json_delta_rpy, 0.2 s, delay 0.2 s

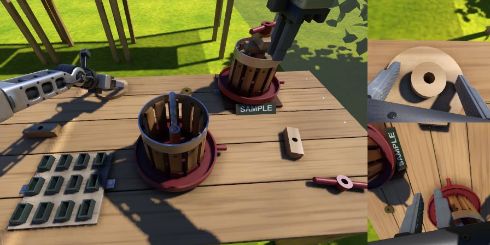R 457 -220 288, -1 -1 -100, -100 0 1, 18. L 722 258 31, 71 -20 -67, -26 -97 0, 84. Base. Head -3 49. Camera 118 -5 467, 65 -4 -76, -6 -100 0

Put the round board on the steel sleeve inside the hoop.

{"left": {"position": {"x": 0.0, "y": 0.0, "z": -0.2}, "grip": 0.40}}
